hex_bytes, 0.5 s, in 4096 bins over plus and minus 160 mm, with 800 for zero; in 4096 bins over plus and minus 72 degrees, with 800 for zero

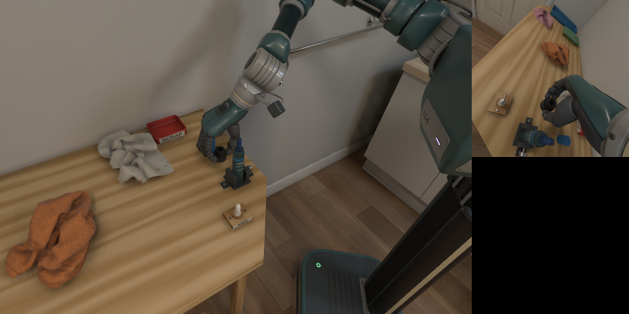R -19 512 524, 1 100 0, -93 1 -37, 24, tips 14 27 124, 24 66 125, 7 67 125, -10 43 56, -22 42 51. Base. Camera 1469, 3 71 71, 100 -4 0

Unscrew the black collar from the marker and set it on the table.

962AB8C9C80780595CE85800800800800800800800800800800800800800800800800800800
